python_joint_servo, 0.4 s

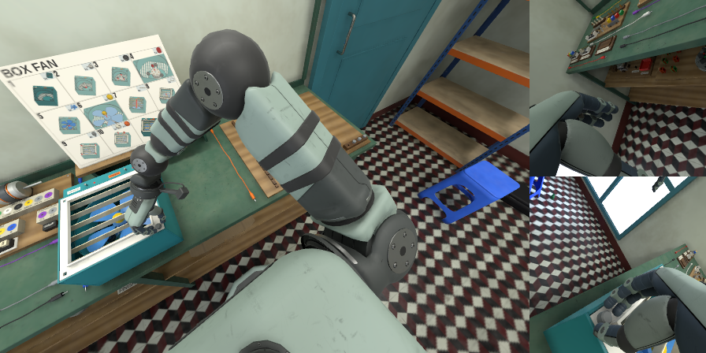R joints 132 -13 24 93 -30 -29 -62, 412 103 150, -3 -2 -100, -25 97 -1, 18, tips 13 24 105, 20 54 105, 6 55 104, -8 35 50. L joints 153 33 -103 127 -58 8 -34, 141 590 168, 0 0 -100, -63 -78 0, 81, tips 13 10 103, 18 -89 104, 3 -89 105, -11 -90 102. Torso joints 720. Base. Head -37 57. Camera 109 -39 639, 43 -32 -84, -60 -80 0
right.servo_j([2.298, -0.220, 0.422, 1.617, -0.529, -0.508, -1.077])
right.gripper.move(0.018)
right.move_thumb(0.013, 0.024, 0.105)
right.move_index(0.020, 0.054, 0.105)
right.move_middle(0.006, 0.055, 0.104)
right.move_ring(-0.008, 0.035, 0.050)
left.servo_j([2.671, 0.578, -1.804, 2.214, -1.015, 0.147, -0.593])
left.gripper.move(0.081)
left.move_thumb(0.013, 0.010, 0.103)
left.move_index(0.018, -0.089, 0.104)
left.move_middle(0.003, -0.089, 0.105)
left.move_ring(-0.011, -0.090, 0.102)
torso.move(0.720)
base.move(0.000, 0.000, 0.000)
head.move(-0.639, 0.998)

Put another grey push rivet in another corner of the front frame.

right.servo_j([2.429, -0.115, 0.370, 1.810, -0.531, -0.446, -1.075])
right.gripper.move(0.025)
right.move_thumb(0.012, 0.020, 0.105)
right.move_index(0.020, 0.058, 0.105)
right.move_middle(0.005, 0.059, 0.105)
right.move_ring(-0.008, 0.034, 0.054)
left.servo_j([2.672, 0.576, -1.806, 2.217, -1.016, 0.147, -0.595])
